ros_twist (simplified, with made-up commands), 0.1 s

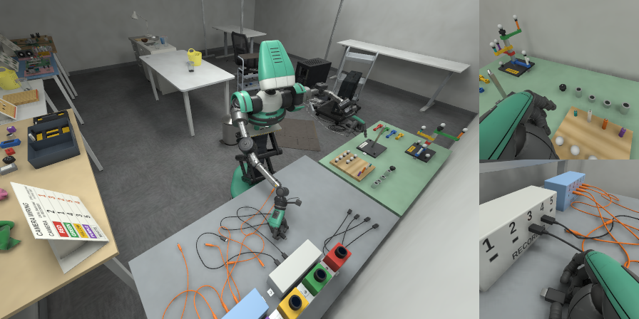R 784 -271 789, 47 18 -87, 37 -93 0, 17, tips 17 24 106, 17 69 108, 6 43 74, -10 41 66, -21 39 60. L 442 470 992, 45 -21 -87, -44 -90 -1, 72, tips 15 12 123, 15 -106 124, 6 -43 75, -10 -40 66, -21 -39 60. Base. Camera 1140 -674 1748, -68 30 -68, 38 92 2

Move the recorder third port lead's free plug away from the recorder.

right_twist: {linear: {x: 0.001, y: -0.005, z: -0.022}, angular: {x: 0.00, y: 0.00, z: 0.00}}
right_gripper: {position: 0.017}
right_thumb: {thumb_x: 0.000, thumb_y: 0.000, thumb_z: 0.000}
right_index: {index_x: 0.000, index_y: 0.000, index_z: 0.000}
right_middle: {middle_x: 0.000, middle_y: 0.000, middle_z: 0.000}
right_ring: {ring_x: 0.000, ring_y: 0.000, ring_z: 0.000}
right_little: {little_x: 0.000, little_y: 0.000, little_z: 0.000}
left_twist: {linear: {x: 0.000, y: 0.000, z: 0.000}, angular: {x: 0.00, y: 0.00, z: 0.00}}
left_gripper: {position: 0.071}
left_thumb: {thumb_x: 0.000, thumb_y: 0.000, thumb_z: 0.000}
left_index: {index_x: 0.000, index_y: 0.000, index_z: 0.000}
left_middle: {middle_x: 0.000, middle_y: 0.000, middle_z: 0.000}
left_ring: {ring_x: 0.000, ring_y: 0.000, ring_z: 0.000}
left_little: {little_x: 0.000, little_y: 0.000, little_z: 0.000}
cmd_vel: {linear: {x: 0.000, y: 0.000}, angular: {z: 0.00}}
